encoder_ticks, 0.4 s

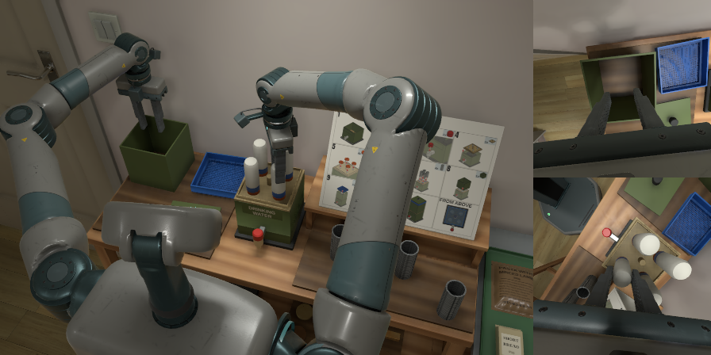R joints 126 5 -123 90 -50 66 124, 585 31 251, -1 1 -100, 86 52 0, 36. L joints 99 51 -94 70 -86 94 -157, 696 467 198, 0 0 -100, 6 -100 0, 46. Torso joints 747. Base. Camera -257 -295 1175, 64 27 -72, 35 -94 -4
3486,2106,646,3075,1484,2798,3460,36,3173,2624,979,2850,1074,3120,266,46,747,0,0,2048

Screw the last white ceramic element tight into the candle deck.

3551,2052,540,3074,1600,2725,3929,28,3172,2623,979,2848,1074,3120,265,46,747,0,0,2048
